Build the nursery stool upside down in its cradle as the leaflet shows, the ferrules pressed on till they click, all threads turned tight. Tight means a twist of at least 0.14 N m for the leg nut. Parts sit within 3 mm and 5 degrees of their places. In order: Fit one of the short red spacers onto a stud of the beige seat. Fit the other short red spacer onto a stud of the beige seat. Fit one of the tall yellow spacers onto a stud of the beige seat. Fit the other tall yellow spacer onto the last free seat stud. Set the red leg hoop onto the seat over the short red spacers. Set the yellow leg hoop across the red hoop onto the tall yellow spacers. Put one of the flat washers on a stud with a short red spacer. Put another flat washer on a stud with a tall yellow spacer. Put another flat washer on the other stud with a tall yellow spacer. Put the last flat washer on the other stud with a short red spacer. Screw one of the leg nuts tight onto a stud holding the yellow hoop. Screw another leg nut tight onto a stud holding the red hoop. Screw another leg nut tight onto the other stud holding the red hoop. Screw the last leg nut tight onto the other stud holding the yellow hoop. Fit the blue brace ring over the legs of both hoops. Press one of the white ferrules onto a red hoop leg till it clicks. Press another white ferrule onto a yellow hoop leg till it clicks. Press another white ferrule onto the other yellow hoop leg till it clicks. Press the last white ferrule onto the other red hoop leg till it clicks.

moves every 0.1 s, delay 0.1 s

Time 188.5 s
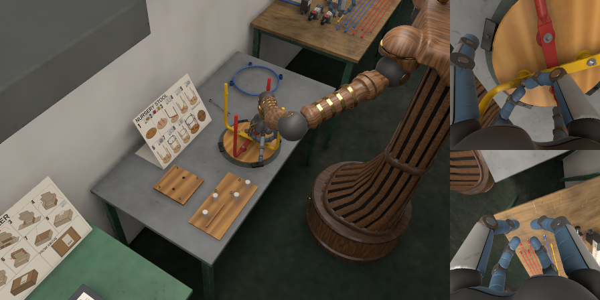C549 R665796771500600500513500599040t500470679i530500679m500530679r471500678e769739761 L551878598500600500401500513006t500513664i621500674m499487663r379500674e565758506

Lt500503500m500496500
Lt500504500m500496500
Lt500506500i510500494m500494500r490500494
Li516500490r485500491
Li516500489r485500491
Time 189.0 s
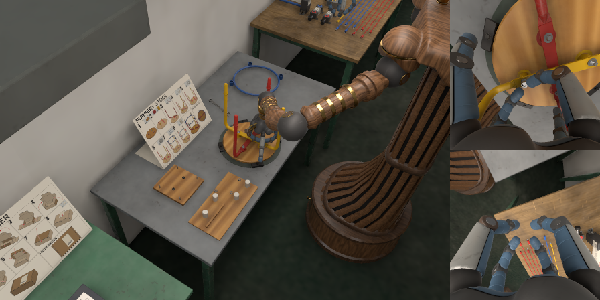C549 R665796771500600500513500599040t500470679i530500679m500530679r471500678e769739761 L552878597501600500401501513018t500519663i626500672m499481663r374500671e565758506

Li513500491r488500492
L500496499i509500493r490500492
L500488499i507500495r492500494
L501483499e496486502
L501482499e497488501
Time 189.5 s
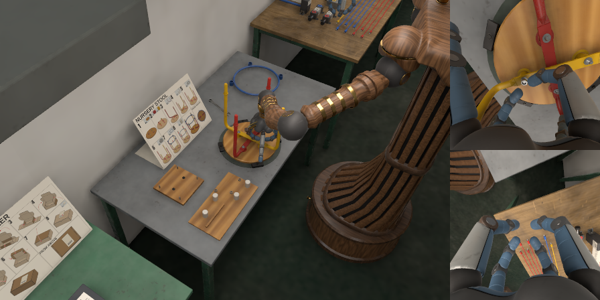C549 R665796771500600500513500599040t500470679i530500679m500530679r471500678e769739762 L551875597500600500401500513022t500521663i645500658m499479663r355500659e565757506

L501486500e498492501
L501494500500500500500m501500500e499498501
hold
L500500499
hold
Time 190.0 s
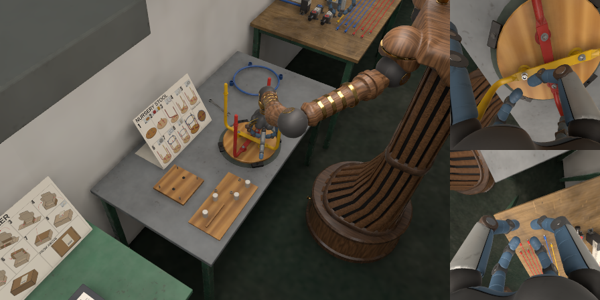C549 R665796771500600500513500599040t500470679i530500679m500530679r471500678e769739761 L552871597500600500401500513022t500521663i646500658m500479663r354500658e564753505

Lt500490507i504500496m500509501r497500497
Li488500510r514500511
Lt500490506i483500513m500509500r518500514
Lt500491502i482500514m500509500r518500513
Lt500494501i481500512m500509499r519500512
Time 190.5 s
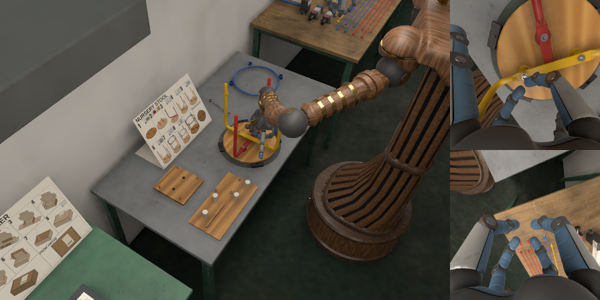C549 R665796771500600500513500599040t500470679i530500679m500530679r471500678e769739761 L551871597500600500401500513002t500510671i634500667m500488664r367500668e564753505

Lt500497501i480500511m500509499r520500510
Li480500510m500509499r520500510
Li479500509m500508499r521500508
Li479500507m500505501r521500507
Lt500497498i478500506m500503502r522500506
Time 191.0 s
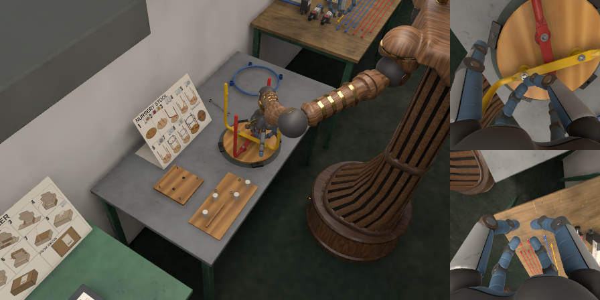C549 R665796771500600500513500599040t500470679i530500679m500530679r471500678e769739761 L551871597500600500401500513000t500509675i604500683m500495668r397500683e564753505

Lt500497499i478500505m500501503r522500504
Lt500499500i478500503m500499503r522500503
Lt500501502i478500502m500497504r522500502
Lt500502502i478500501m500496504r522500500
Li478500499m500496504r522500499
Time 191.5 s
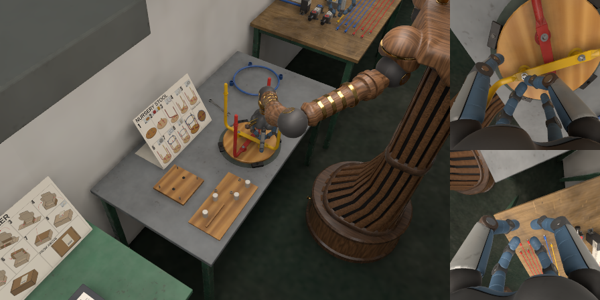C549 R665796771500600500513500599040t500470679i530500679m500530679r471500678e769739761 L551871597500600500401500513000t500511678i570500689m500493674r431500689e564753505

Li478500498m500496504r522500498
Lt500498498i478500497m500497503r519500497
Lt500497498i480500496r518500497
Lt500497498i482500496r516500497
L501500499t500499500i483500496r515500497
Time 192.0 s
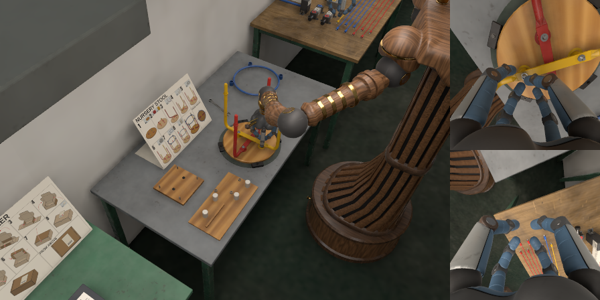C549 R665796771500600500513500599040t500470679i530500679m500530679r471500678e769739761 L551871597500600500401500513002t500510677i537500686m500488679r462500686e564753505

L501502499t500503502i485500496r515500496
L500503499i485500496r515500496
L500503499i488500496r514500496
L500503498r509500497
L500503498
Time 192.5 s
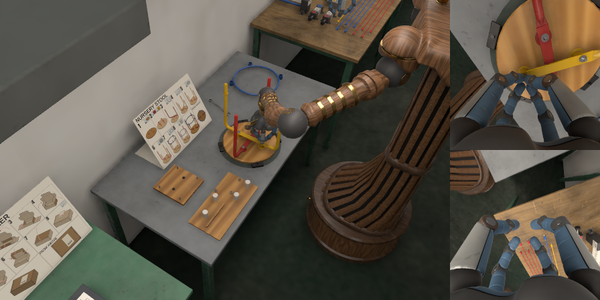C549 R665796771500600500513500599040t500470679i530500679m500530679r471500678e769739761 L551872597500600500401500513005t500512679i515500680m500488679r485500680e564754505

L500503499
L500503499
L500504498
L501506498
L501505499500512500500
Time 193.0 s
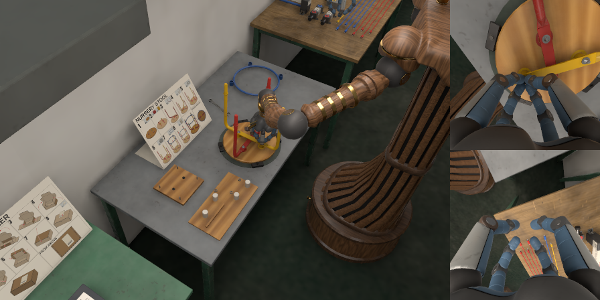C549 R665796771500600500513500599040t500470679i530500679m500530679r471500678e769739761 L551874597500600500401500513005t500512679i514500680m500488679r486500680e564755505

L500504499500533500500i497500499m500499501r503499498
L500503499500546500500i496500498r504499498
L500503499500549500500i494500497m500499501r506498497e489478516
L501501499500540500500i493501496m500500501r507498497
L501498498500520500500t500499501i493501496m501501501r508497497
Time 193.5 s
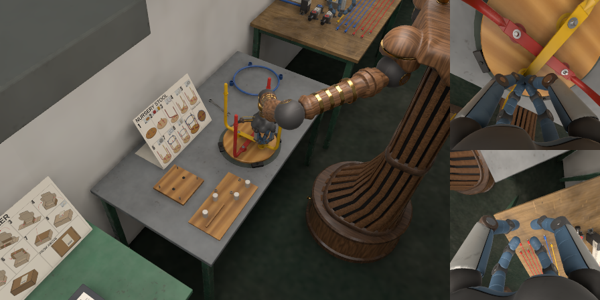C549 R665796771500600500513500599040t500470679i530500679m500530679r471500678e768739762 L551875597500600500431500573006t500512679i513500679m499486680r487500679e561748510

L500496498500496500500i492501495m501503500r508498496
L500497498500471500500i500500501m500502498r499501500
L501499499500456500500t500500499i501500501
L501500499500452500500
L500499499500451501500
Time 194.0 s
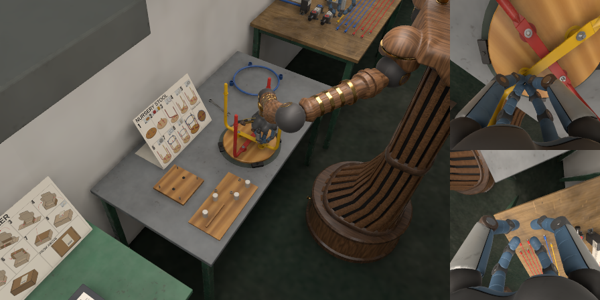C549 R665796771500600500513500599040t500470679i530500679m500530679r471500678e769739762 L551874597501600499409501542007t500513680i513500680m500487679r487500679e562749508

L500500500500451501500m500501500e509522491
L501500499500451500500
L501500499500451500500
L501500499500451500500
L501500500500451500500e510524497
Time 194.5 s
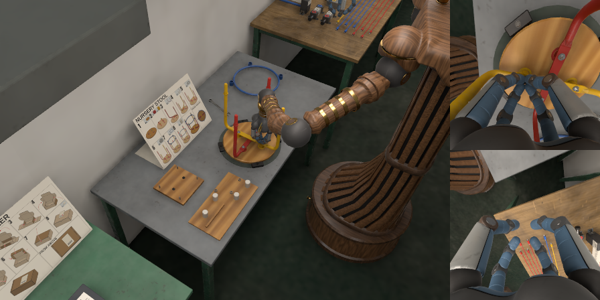C549 R665796771500600500513500599040t500470679i530500679m500530679r471500678e769739761 L551874597501600500414501450007t500513679i513500679m500487680r487500679e568762502

L500500500500450501500
L500502500500461500500
L500505499500482500500
L501506499499508500500
L501504499500533500500i499500499m500502499r501500500
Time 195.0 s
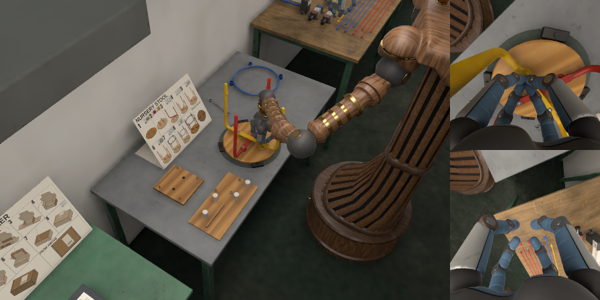C549 R666795771500600500513500599040t500470679i530500679m500530679r471500678e769739762 L551875597501600500459501409007t500513679i513500679m500487680r487500679e574774499

L501503499500548500500t500498499i498499499m501502498e484474510
L500503499500552500500t500497499i498499499m502503498r503500500
L500503499500552500500t500496499i497499499r504499499
L501503499500552500500t500496498m503504498
L501503499500551500500t500496498i496501499m504505498r504500497
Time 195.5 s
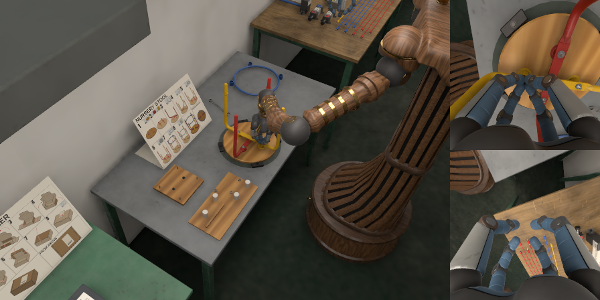C549 R665796771500600500513500599040t500470679i530500679m500530679r471500678e768739762 L551875597500600500403500474006t500512679i513499679m499487679r487500680e567761503

L501503498501550500500e488477514
L501503498501550500500
L501503498500550500500
L500503498500550500500
L500501498500535499500
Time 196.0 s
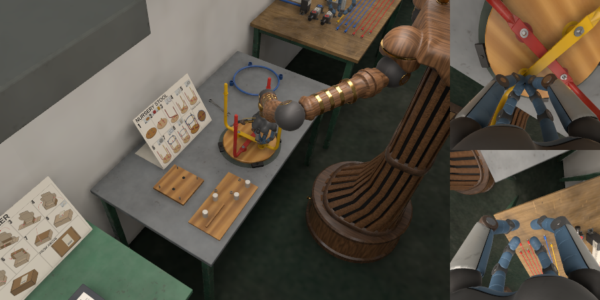C549 R666796771500600500513500599040t500470679i530500679m500530679r471500678e768739762 L551875597500600500423500564005t500512679i512500679m502487679r488500679e561748510

L501497498500514499500
L500497499500489500500
L500498499500466500500t500501500i500500499m498500500r499500501
L501499499500454500500e507519490
L501499499500451501500
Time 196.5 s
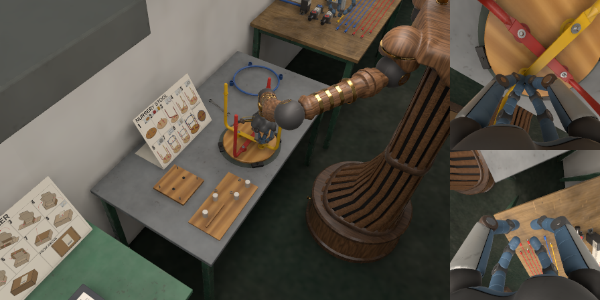C549 R665796771500600500513500599040t500470679i530500679m500530679r471500678e769739762 L551874597501600499415501553006t500513679i513500679m501487679r487500679e561747510

L500500499500451501500
L501500499500451500500e508521493
L501500499500451500500
L500500500500452500500
L501500499500452500500
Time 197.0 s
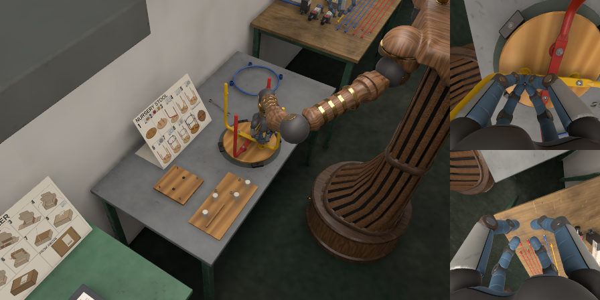C549 R665796771500600500513500599040t500470679i530500679m500530679r471500678e769739761 L551874597501600500412501453006t500513679i513500679m500487679r487500680e568762502

L501500499500450501500
L500500500500451501500e512525496
L501503500500467500500
L500506499
L501505499500516500500
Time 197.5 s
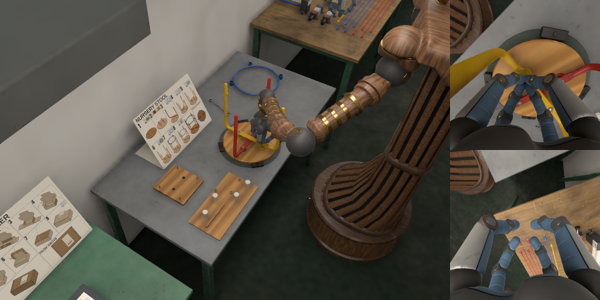C549 R665796771500600500513500599040t500470679i530500679m500530679r471500678e769739761 L551875597500600500461500408006t500513679i513500679m500487679r487500680e573772500

L501503499500540500500t500499500i498500500m500501500r501500499
L500503499500549500500t500498499i497500500m501503499r502500498
L500503499500550500500t500497499r504500498e484474512
L501503499500551500500t500496498i496500499m502505498
L501503499500551500500t500495498i496501498m503506498r505500498
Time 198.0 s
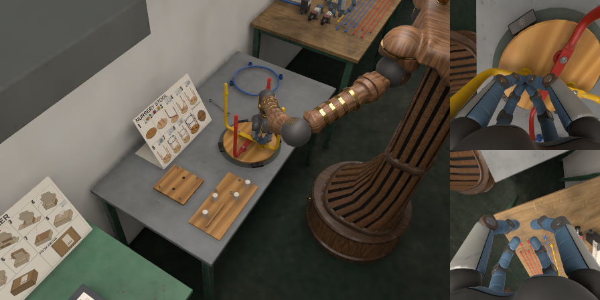C549 R666796771500600500513500599040t500470679i530500679m500530679r471500678e768739762 L551875597500600500408500460007t500513679i513500680m499487679r487500679e568762503

L500503499500550500500i495501497m503507498r506500498
L500503499500550500500
L500504498500550500500t500500499i500500499m500501499r500500499e489478515
L500504498501550500500m500502497
L500503498501548499500i500500499m500500498
